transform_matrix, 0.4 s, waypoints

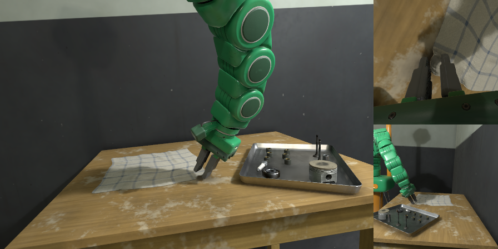R 504 533 771, -37 34 -87, -63 59 50, 18. Camera 415 1 985, 10 98 -16, 99 -12 -8
matrix: -0.687 -0.629 -0.365 0.504 -0.727 0.595 0.343 0.533 0.001 0.501 -0.865 0.771; gripper: 0.018

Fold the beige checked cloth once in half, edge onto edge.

matrix: -0.690 -0.660 -0.296 0.501 -0.724 0.632 0.278 0.535 0.004 0.406 -0.914 0.817
